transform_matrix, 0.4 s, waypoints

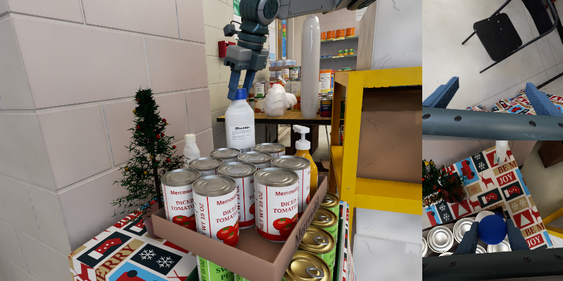R 441 -665 385, 12 -34 -93, -93 -36 1, 43. L 757 228 452, 54 -17 -82, 21 -92 33, 110. Camera 735 -82 430, -32 -91 -25, -93 35 -8
right matrix: 0.334 -0.934 0.124 0.441 -0.870 -0.356 -0.340 -0.665 0.362 0.006 -0.932 0.385; gripper: 0.043
left matrix: 0.816 0.211 0.539 0.757 0.352 -0.920 -0.171 0.228 0.460 0.329 -0.825 0.452; gripper: 0.110

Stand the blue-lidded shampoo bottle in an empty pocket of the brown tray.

right matrix: 0.334 -0.934 0.130 0.442 -0.869 -0.358 -0.342 -0.659 0.366 0.001 -0.931 0.343; gripper: 0.038
left matrix: 0.815 0.211 0.540 0.757 0.352 -0.920 -0.172 0.228 0.460 0.331 -0.824 0.452
